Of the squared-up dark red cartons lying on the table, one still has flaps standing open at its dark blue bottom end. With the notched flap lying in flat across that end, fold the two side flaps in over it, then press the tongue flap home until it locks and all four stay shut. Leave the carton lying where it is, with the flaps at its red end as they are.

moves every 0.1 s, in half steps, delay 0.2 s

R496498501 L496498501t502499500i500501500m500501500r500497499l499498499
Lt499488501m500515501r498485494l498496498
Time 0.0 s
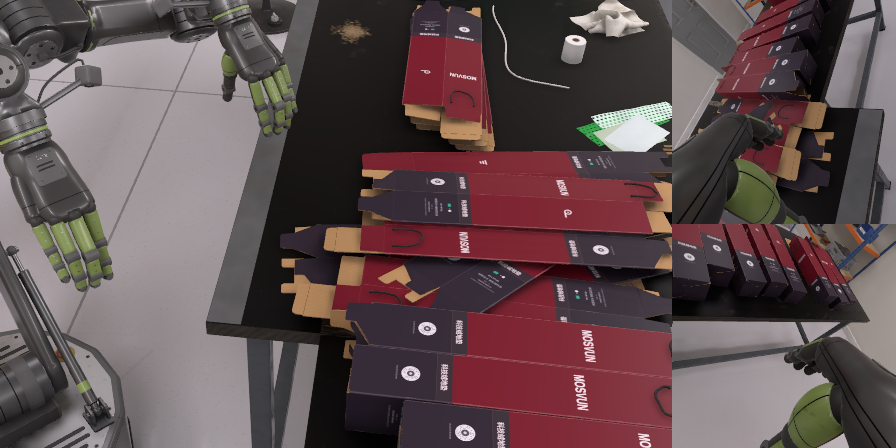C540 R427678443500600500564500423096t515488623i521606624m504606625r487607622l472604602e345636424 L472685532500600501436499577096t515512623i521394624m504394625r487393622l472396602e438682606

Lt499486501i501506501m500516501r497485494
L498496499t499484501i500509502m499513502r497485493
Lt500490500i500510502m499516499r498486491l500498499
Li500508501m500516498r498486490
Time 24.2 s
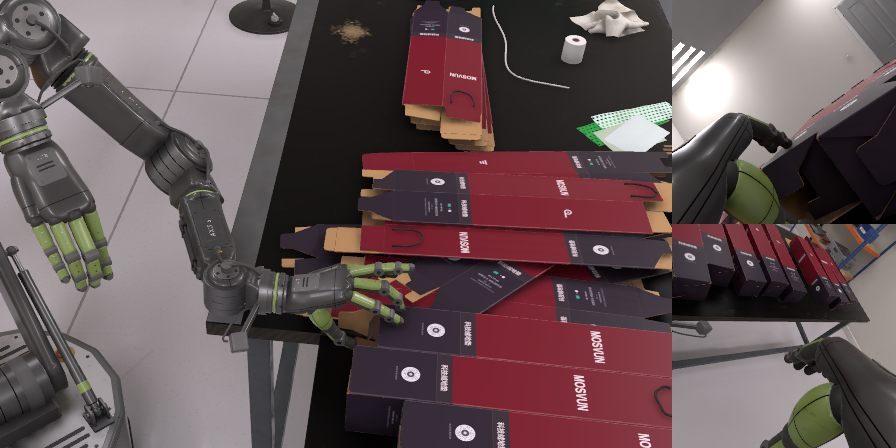C540 R427678443499600500564500423096t515488623i521606624m504606625r487607622l472604602e345636424 L521732462577564496436577504080t514504623i526413628m504405626r482356598l469388597e441716538

L502494500501500498500
L502494501
L502494501500500498500t497497500i500506500
L502492501t496495500i500508500
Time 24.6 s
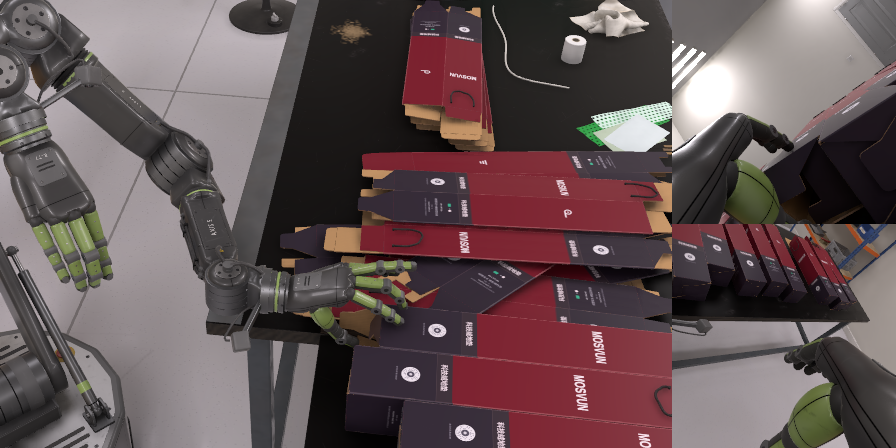C540 R427678443499600500564500423096t515488623i521606624m504606625r487607622l472604602e345636424 L522731462577563496437578504078t514504622i526417629m504405626r482356598l469388597e441716537

L502492500500500498500t495494500i500509500
L500492500501500498500t497495500i499510500
Lt499497500i499510499
Li499510499
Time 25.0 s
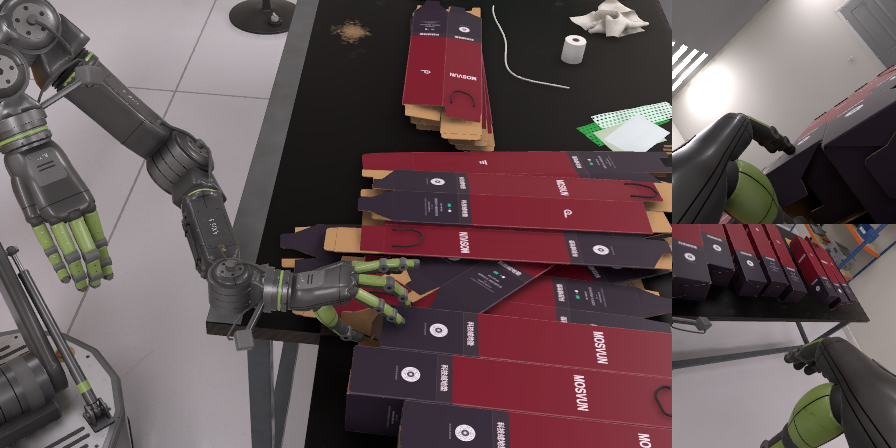C540 R427678443499600500564500423096t515488623i521606624m504606625r487607622l472604602e345636424 L523730462578562495438578504070t510499622i526423629m504405626r482356598l469388597e441715537

Lt501499500i499510499
Li499511499
L498502500500500500500t506504502i502486500m500484498
Lt506504502i502484500
Lt505505501i498483499m500484497
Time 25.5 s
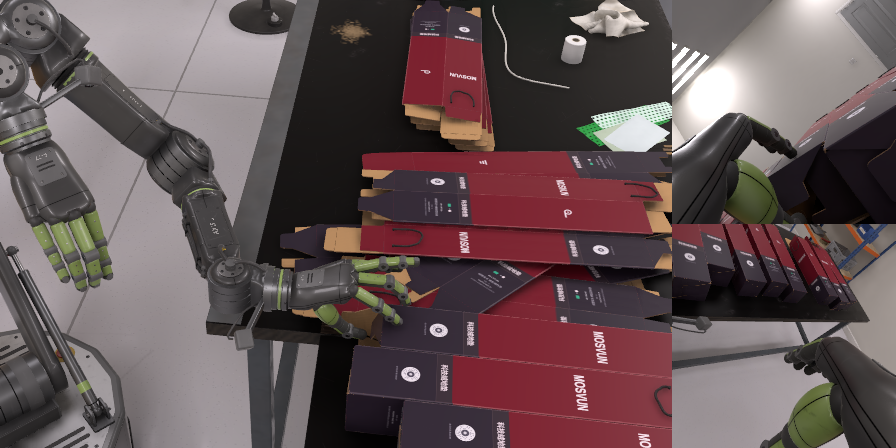C540 R427678443499600500564500423096t515488623i521606624m504606625r487607622l472604602e345636424 L523729462579562496439579504066t510497622i526427629m504405626r482356598l469388597e441715537

Lt501506500i496483497m500490498
L496494501i496486497m500493499
Li497488497m500496500
Lt500501500i498489496m500498500
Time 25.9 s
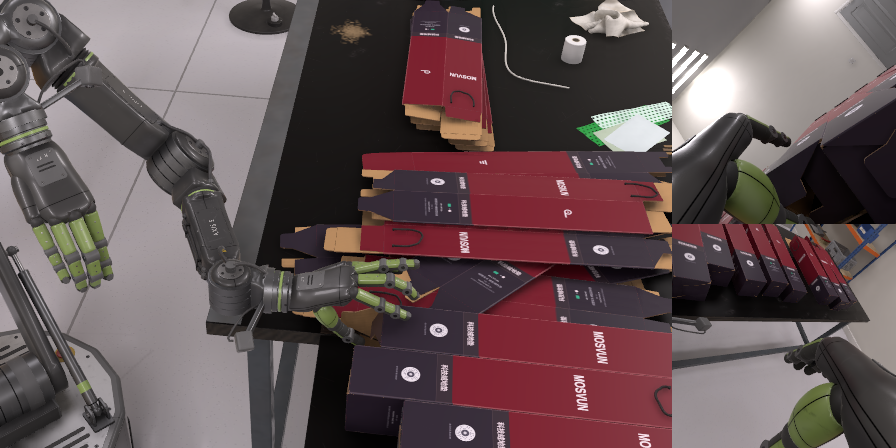C540 R427678443499600500564500423096t515488623i521606624m504606625r487607622l472604602e345636424 L523730462578562496438579504094t515504624i525405627m504385623r482356598l469388597e441715537

Li499490496
Li500491496
Li500492496
Li501492496
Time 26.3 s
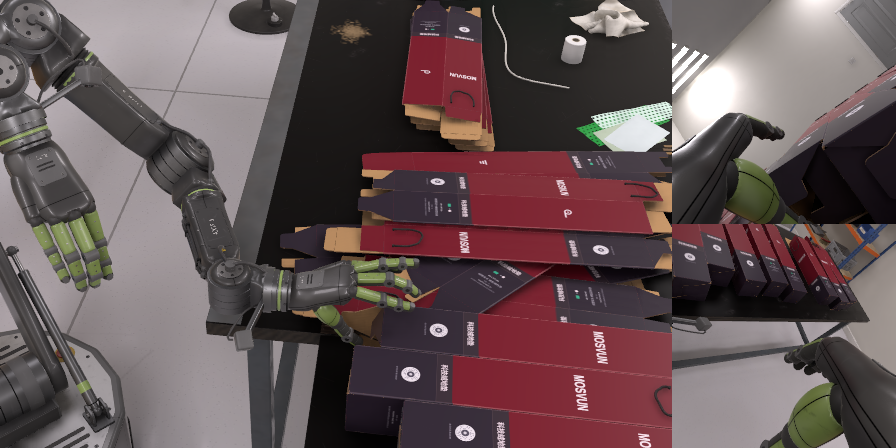C540 R427678443499600500564500423096t515488623i521606624m504606625r487607622l472604602e345636424 L523730462578562496438579504096t515506624i522394624m504382623r482356598l469388597e441715537

Li501492496
hold
L488494501499500504500
L470490504501498512500
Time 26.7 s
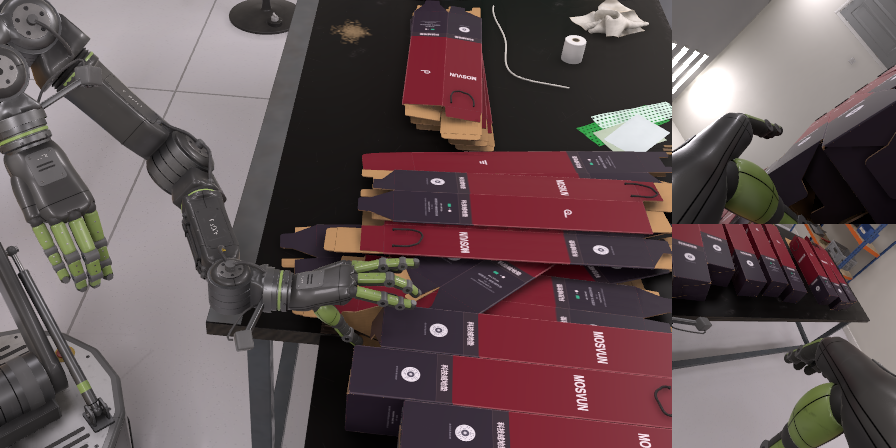C540 R427678443499600500564500423096t515488623i521606624m504606625r487607622l472604602e345636424 L523730462578562496438579504096t515506624i523389622m504382623r482356598l469388597e441715537

L468496504502498514500i500496498
L482508503501500510500
L496520501
L500522500500500502500
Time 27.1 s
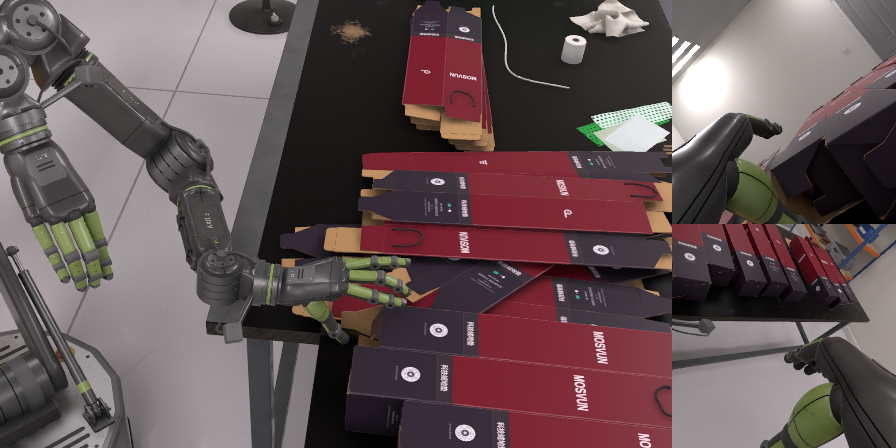C540 R427678443499600500564500423096t515488623i521606624m504606625r487607622l472604602e345636424 L518729463573568497432574504096t515506624i523388622m504382623r482356598l469388597e441716539

L502516500
L506506499499500502500
L510500498
L510498499500500502500
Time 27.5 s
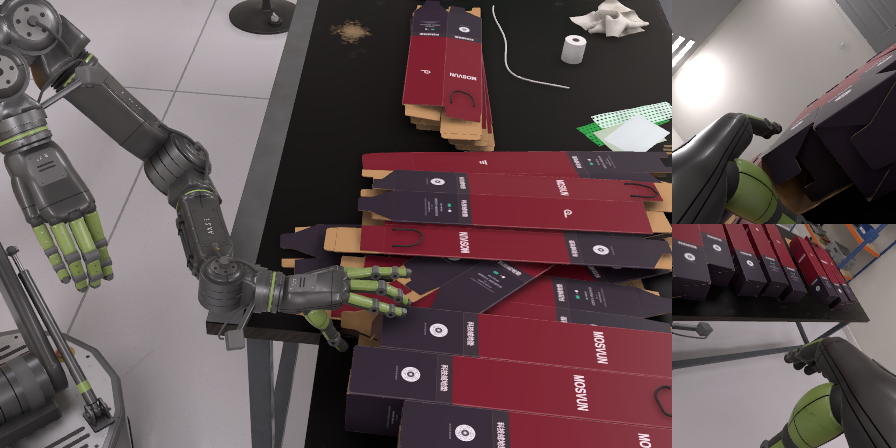C540 R427678443499600500564500423096t515488623i521606624m504606625r487607622l472604602e345636424 L519734463572569497431572504096t515506624i523387621m504382623r482356598l469388597e440717538

L508500500501500504500
L504502501501500504500
L502504500500500506500
L502504500500500506500t500501500
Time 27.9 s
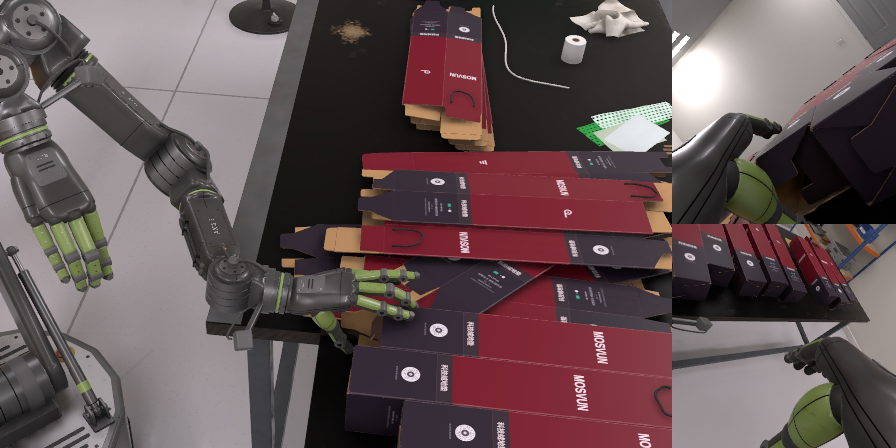C540 R427678443499600500564500423096t515488623i521606624m504606625r487607622l472604602e345636424 L521735463570571497429570504096t515506624i523387621m504382623r482356598l469388597e440716537

L500504500501500504500t500508498
L500504500500500502500t503508498
hold
Lt503506498
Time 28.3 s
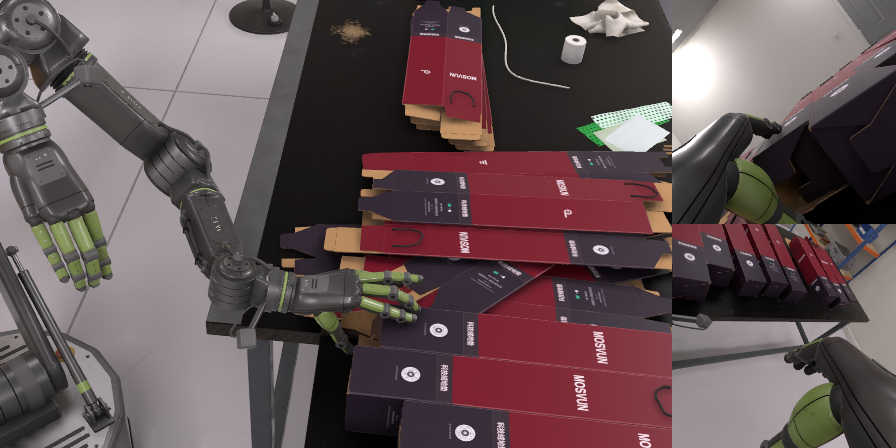C540 R427678443499600500564500423096t515488623i521606624m504606625r487607622l472604602e345636424 L521736463567574497426568504096t515506624i523387621m504382623r482356598l469388597e441716536

L496504501t503506498
L498506500501500504500t503506498
L502506501501500512500
L504506501501502512500t503506498i499497498
Lt503505499i499494497
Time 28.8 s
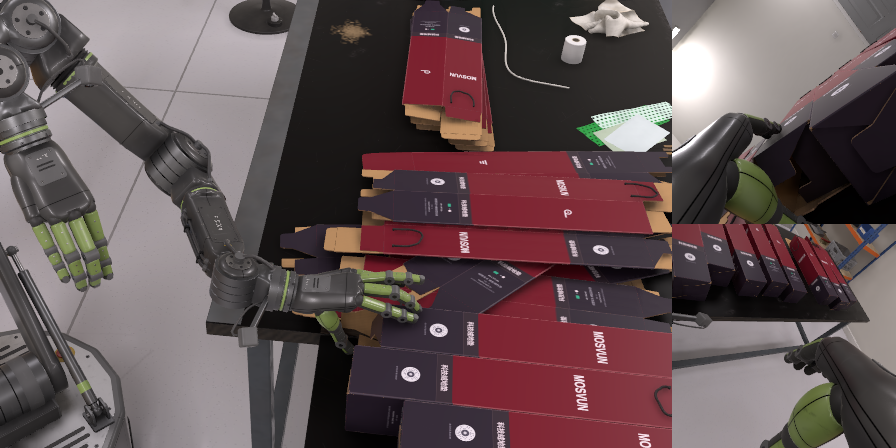C540 R427678443499600500564500423096t515488623i521606624m504606625r487607622l472604602e345636424 L522736463566575497425566504096t515507624i523386621m504382623r482356598l469388597e441715536

Lt503504499i499494496m500502501
Lt503504499i500494496m501504501
L498506500t503504499i501499500m501505502
Lt506499500i501501501m501506503
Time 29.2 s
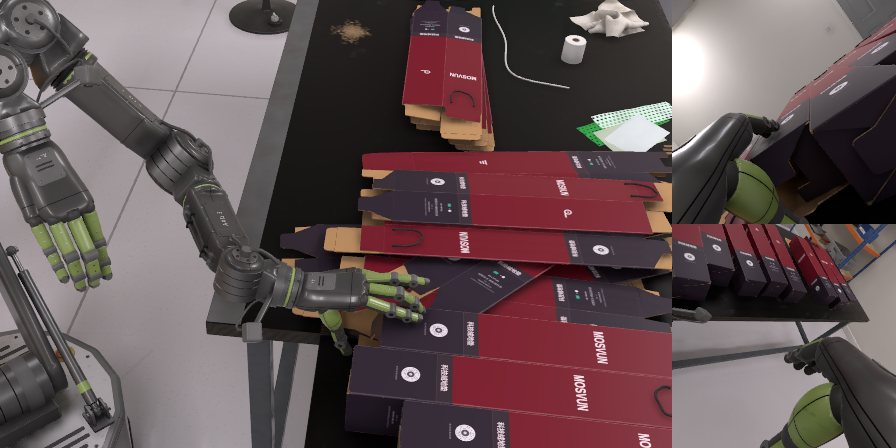C540 R427678443499600500564500423096t515488623i521606624m504606625r487607622l472604602e345636424 L522736463562578497422563505096t518511623i521382619m504380623r482356598l469388597e441714536

Lt503498500i501502501m500507503
Lt497498500m500507503
Lt491498500m500508503
Lt488498500m500509503
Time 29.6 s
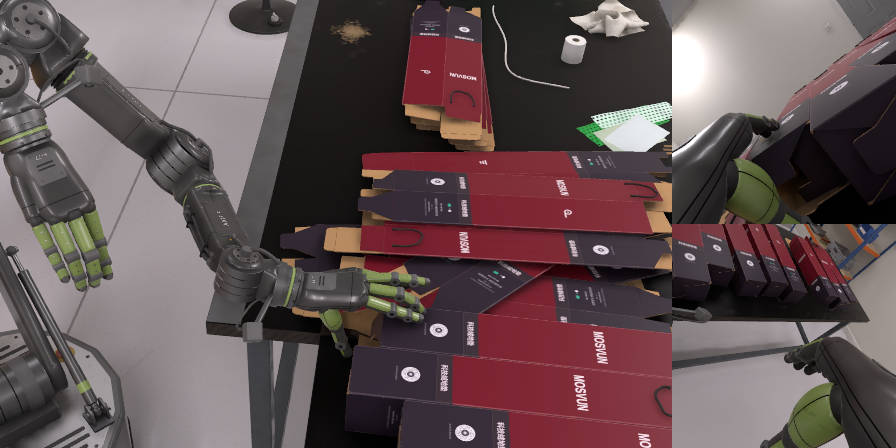C540 R427678443499600500564500423096t515488623i521606624m504606625r487607622l472604602e345636424 L522736463562578497422563505096t522510623i522383619m504381623r482356598l469388597e441714536

Lt490499499i500496498m500509502
Lt493499499i500494496
Li500494496
Li500501500
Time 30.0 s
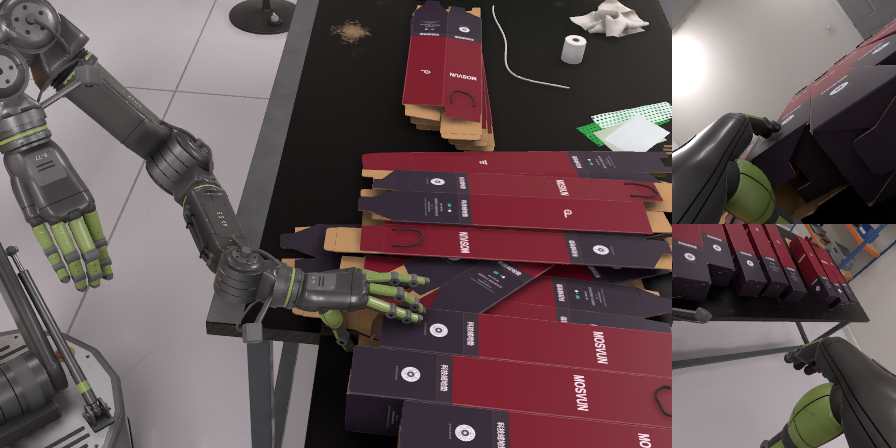C540 R427678443499600500564500423096t515488623i521606624m504606625r487607622l472604602e345636424 L523736463563578497423563505096t510508623i522384620m504382624r482356598l469388597e441714536

Li500502501m501509502
Lm501509503
Li501498499
Li501495497
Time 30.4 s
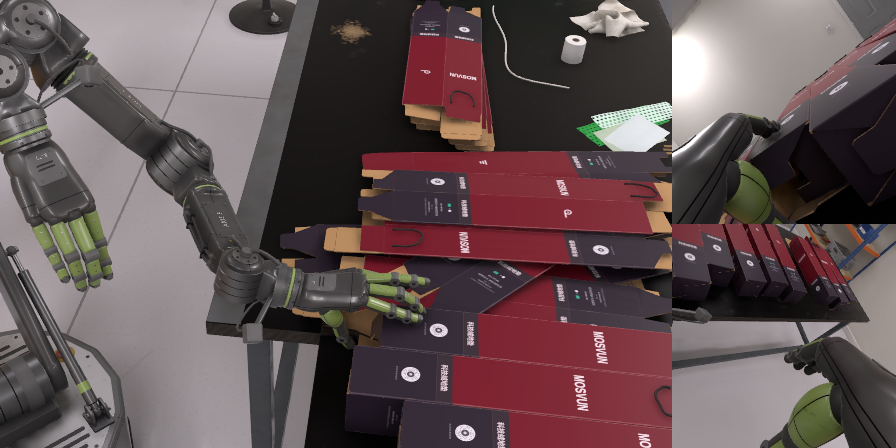C540 R427678443499600500564500423096t515488623i521606624m504606625r487607622l472604602e345636424 L523736463563578497423563505096t506507622i522384620m504382623r482356598l469388597e441714536

Lt503510499i500497499m501508504
Lt506500502i499500500
Lt506495502i500501501m500509504
Lt509482504m500509503
Lt503484502m500509502
Lt499489501m500507501
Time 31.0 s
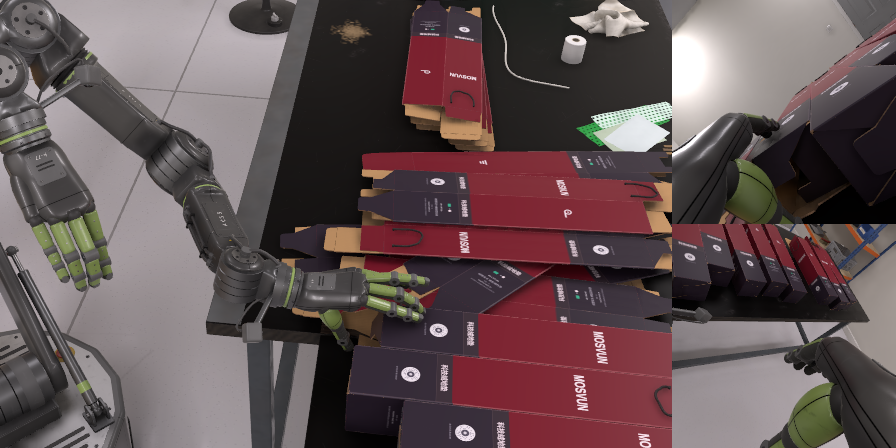C540 R427678443499600500564500423096t515488623i521606624m504606625r487607622l472604602e345636424 L523736463563578497423563505096t511508624i522383619m504381624r482356598l469388597e441715536

Lt498495500i500498498m500506500
Lt498498500i500495497
Li500494496
Li500494496m500507502
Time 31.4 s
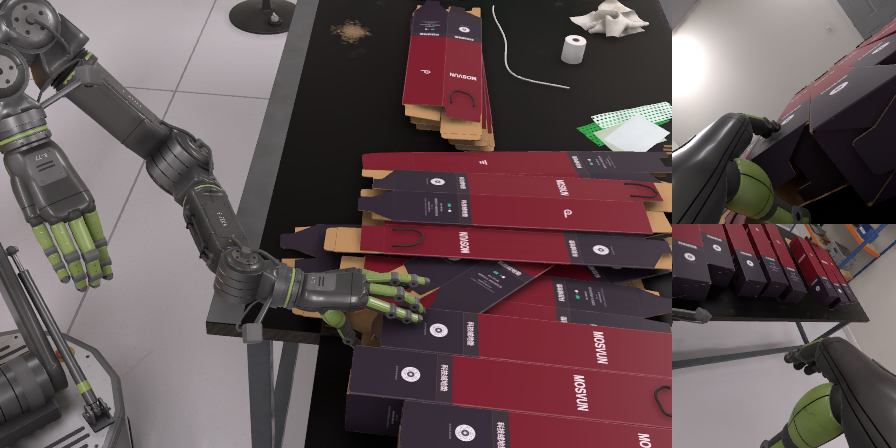C540 R427678443499600500564500423096t515488623i521606624m504606625r487607622l472604602e345636424 L523736463563578497423563505095t513493626i522384620m504381623r482356598l469388597e441715536

Li501494496m501508504
Li500498499m501508505
Li500501501m501507505
Lt503521496i500503501m500502501
Lt503512499m500500499
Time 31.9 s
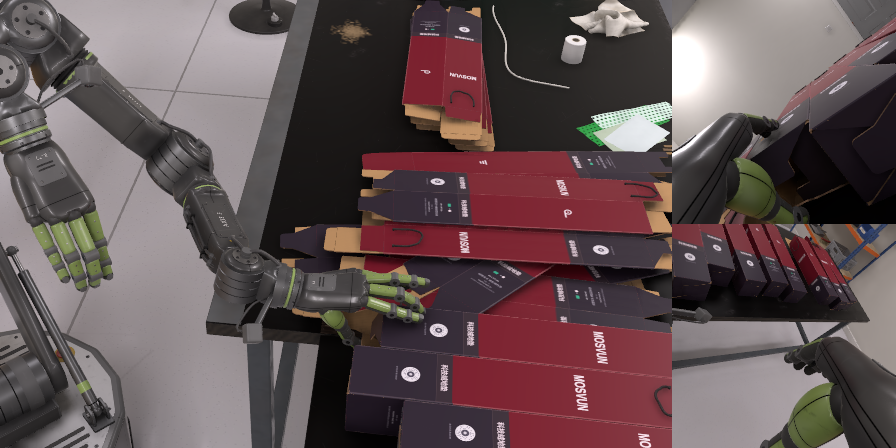C540 R427678443499600500564500423096t515488623i521606624m504606625r487607622l472604602e345636424 L523736463563578497422563505096t512492626i522381618m504381623r482356598l469388597e441715536

Lt500508498m500500499
Lt497489502i500505503
Lt497483503i500506504m500504502
Lt499485503m500507503
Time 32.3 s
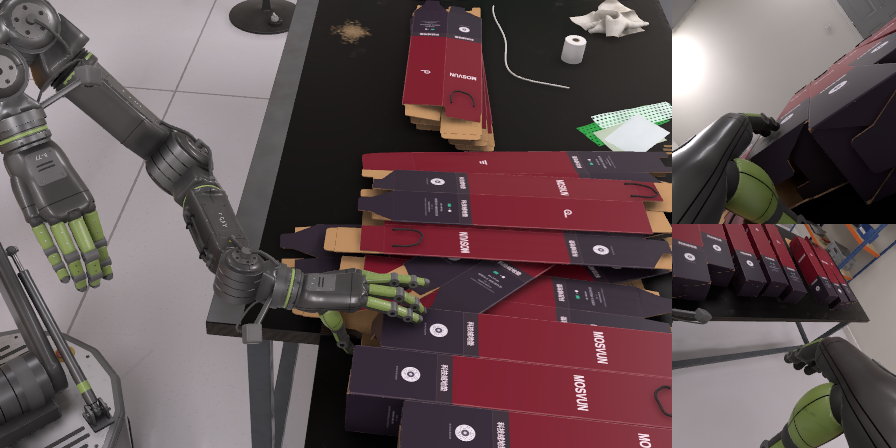C540 R427678443499600500564500423096t515488623i521606624m504606625r487607622l472604602e345636424 L522736463563578497422563505096t515505624i522383619m504379622r482356598l469388597e441715536

Lt500490501i500507503m500510503
Lt501494500i500506503m500511503
Lt500497500i500506503m501511503
Lt500500501m501511502
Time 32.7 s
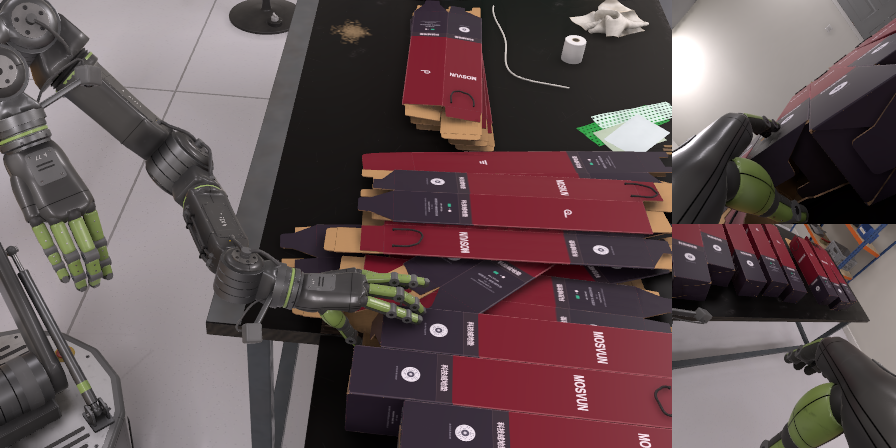C540 R427678443499600500564500423096t515488623i521606624m504606625r487607622l472604602e345636424 L523736463563578496423563505091t512489627i522385620m504381623r482356598l469388597e441715536

Lt500501500i500503501
Lt500499500i500501501m500509503
Lt501495499i500499499m500506502
Lt502509498i500495497m499504503
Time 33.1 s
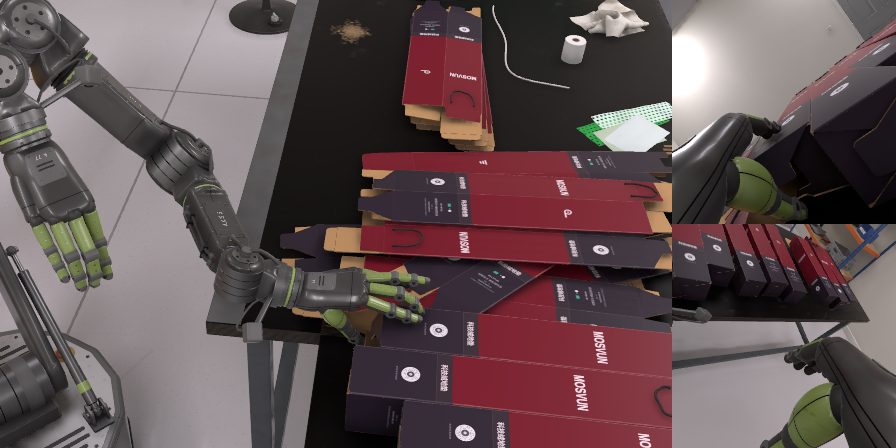C540 R427678443499600500564500423096t515488623i521606624m504606625r487607622l472604602e345636424 L523735463563577496423563505087t512487628i522387621m504384623r482356598l469388597e441714536

Lt501506499m499503503
Lt499497501m499503503
Lt499493501i500501501
Li500502502m501506501
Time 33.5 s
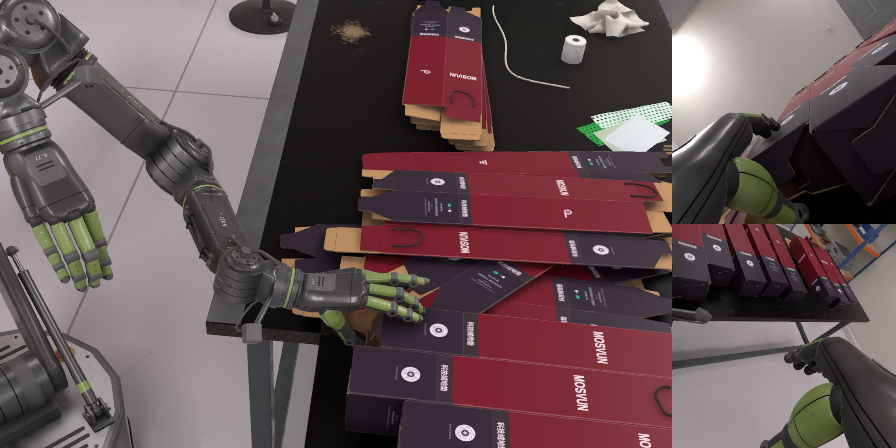C540 R427678443499600500564500423096t515488623i521606624m504606625r487607622l472604602e345636424 L522736463563577497423563505095t514491626i522383619m504381624r482356598l469388597e441715536

Lt500498500m501504500
Lt500501500m502503499
Li500501501m502505500
Li500502501m501507501
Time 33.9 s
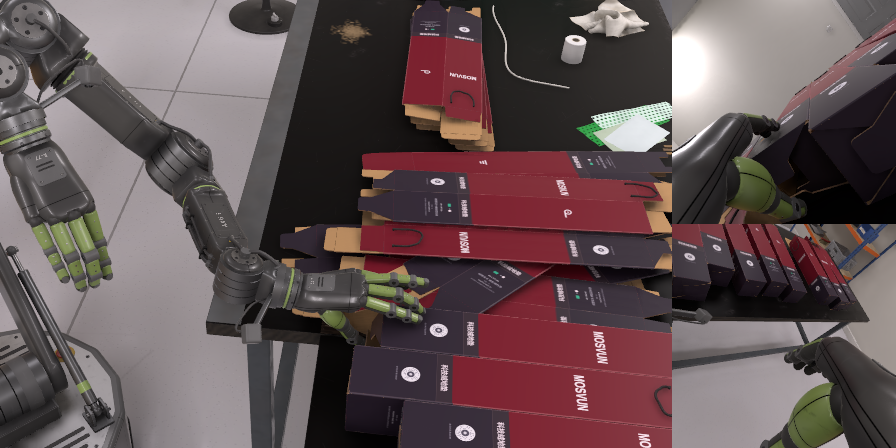C540 R427678443499600500564500423096t515488623i521606624m504606625r487607622l472604602e345636424 L522736463563578497423563505088t512484627i522383619m504380623r482356598l469388597e441715536

Li500504502m501508503
Li499504502m500509504
Lm499507505
Li499501500
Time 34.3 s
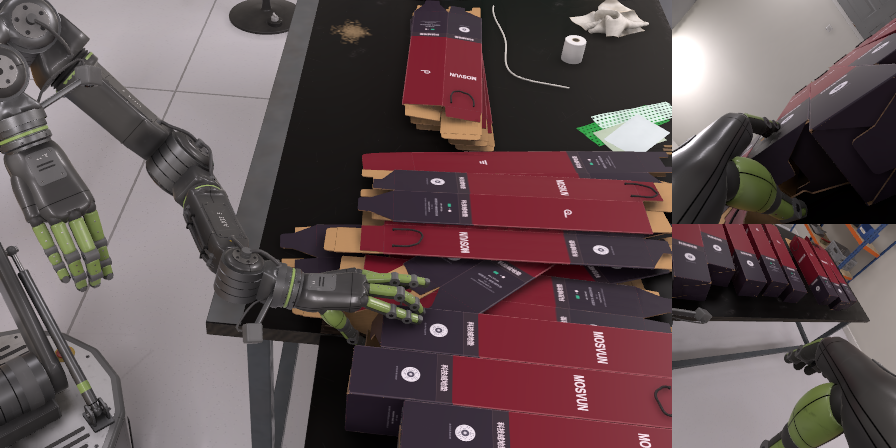C540 R427678443499600500564500423096t515488623i521606624m504606625r487607622l472604602e345636424 L523736463563578497423563505088t513486627i522384620m505381622r482356598l469388597e441715536

Li499512505m499516504
Li500508503
Li500506502
hold
Li500503501
